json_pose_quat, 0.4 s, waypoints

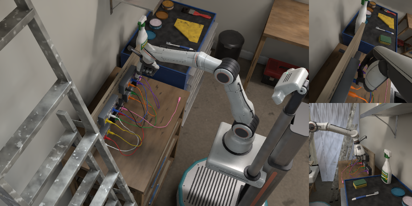R 724 -105 191, 28 32 -90, -3 -94 -35, 0, tips 23 53 154, 26 77 157, 9 64 89, -14 61 80, -32 60 72. Base. Camera 177 1174 1737, 20 -58 -79, -92 -38 5
{"arm": {"position": [0.724, -0.105, 0.191], "rotation": [0.172, -0.975, 0.040, -0.136], "gripper": 0.000, "thumb": [0.023, 0.053, 0.154], "index": [0.026, 0.077, 0.157], "middle": [0.009, 0.064, 0.089], "ring": [-0.014, 0.061, 0.080], "little": [-0.032, 0.060, 0.072]}, "base": [0.000, 0.000, 0.000]}

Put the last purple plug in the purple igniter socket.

{"arm": {"position": [0.734, -0.105, 0.193], "rotation": [0.170, -0.977, 0.043, -0.124], "thumb": [0.029, 0.081, 0.138], "index": [0.033, 0.049, 0.137], "ring": [-0.015, 0.061, 0.080], "little": [-0.031, 0.060, 0.073]}}
